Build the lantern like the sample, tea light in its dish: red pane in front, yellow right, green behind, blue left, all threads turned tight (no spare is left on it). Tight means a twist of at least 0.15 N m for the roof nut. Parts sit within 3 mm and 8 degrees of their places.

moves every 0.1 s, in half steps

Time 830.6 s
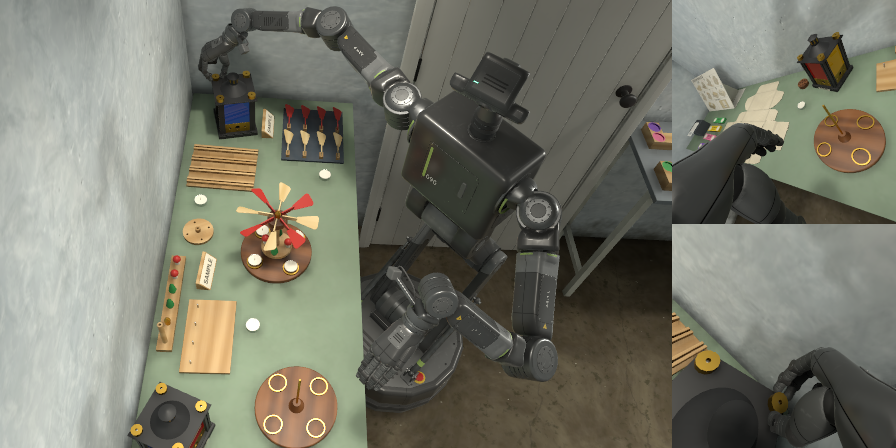C555 R440834622500600500402500480019t515529624i524564625m506563624r490540566l479539559e531764600 L560806373500600500574500567096t515512623i521394624m504394625r487393622l472396602e642801374

Rt503530488i498485495m499487495
Rt503529488i498484495m499488495r500500497l501501497
Rt503530488m499487495r500500497l501500497
R501496497500506500500i497484494l500500498
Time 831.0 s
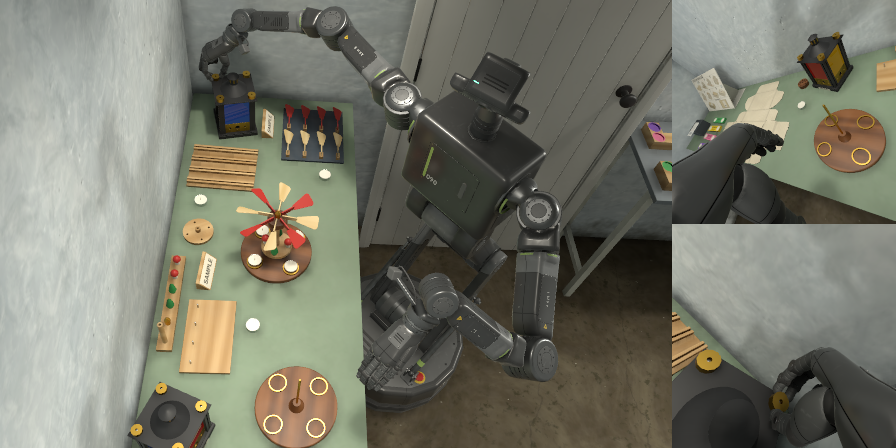C555 R440834622500600500402500480015t515532623i524563625m505561624r491540562l479540556e531764600 L560806373500600500574500567096t515512623i521394624m504394625r487393622l472396602e643801374

R501496497500520500500t504530487m500487494r499500497l500500498
R501496497500532500500r499500497l500500498
R501496497500538500500
R501496497500538500500t505525490i498487495m500489495r500501498l500501498
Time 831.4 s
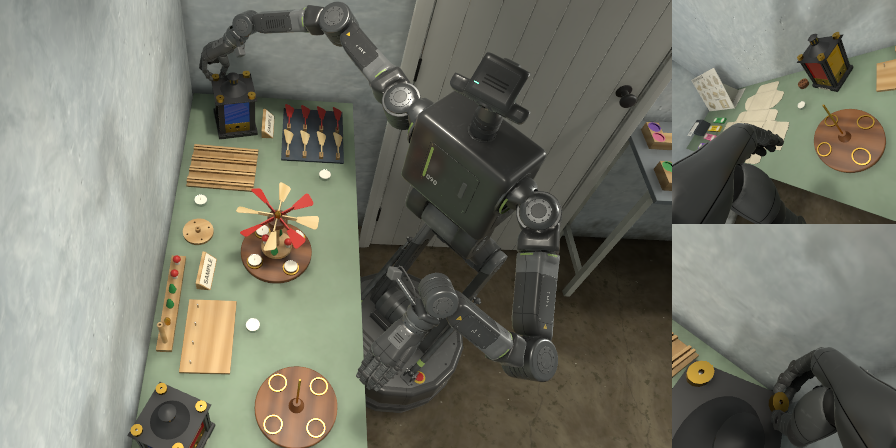C555 R440834621500600499400500498015t512532623i524562625m506562624r490540558l479539553e534759601 L560806373500600500574500567096t515512623i521394624m504394625r487393622l472396602e642801374

R500496500500536500500t506524491i498488496
R500496500500534500500t508527489i498487495m499487494
R500494500500536500500t510530487i498486495m498485493r500501499l500501499
R502494499500536500500
